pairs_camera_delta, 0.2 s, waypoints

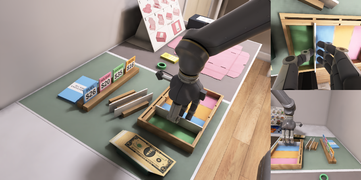R 150 86 825, -2 70 71, 59 -56 58, 9, tips 0 -18 175, 30 13 178, 0 14 178, -30 14 177. Camera 602, 10 -79 -60

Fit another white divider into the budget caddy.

position x=+0 y=+0 z=+0 rotation rx=+0.0 ry=-0.2 rz=+0.2 grip=+1 thumb thumb_x=+0 thumb_y=+1 thumb_z=+1 index index_x=+0 index_y=+3 index_z=+0 middle middle_x=+0 middle_y=+2 middle_z=+0 ring ring_x=+0 ring_y=+1 ring_z=+0
